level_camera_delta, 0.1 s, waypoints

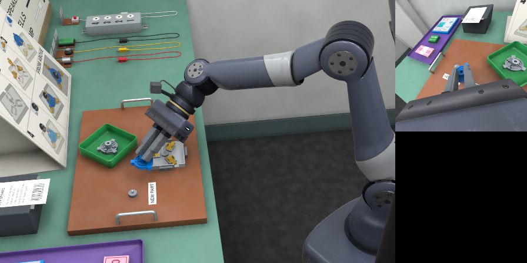R -162 836 905, -63 57 -53, -64 0 77, 15. Base. Camera 934, -3 65 76, 100 5 0

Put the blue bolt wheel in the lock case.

R523498544501501499493 B501500500
